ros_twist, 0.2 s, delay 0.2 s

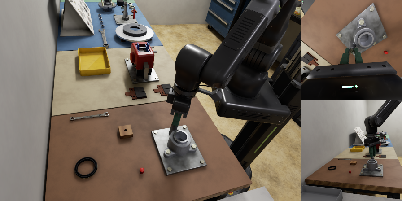R 381 308 91, 0 0 -100, 18 98 0, 17. Camera 478 750 580, -1 -73 -69, -99 -9 10

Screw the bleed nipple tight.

twist: {linear: {x: 0.003, y: -0.002, z: 0.000}, angular: {x: 0.00, y: 0.00, z: 1.99}}
gripper: {position: 0.017}
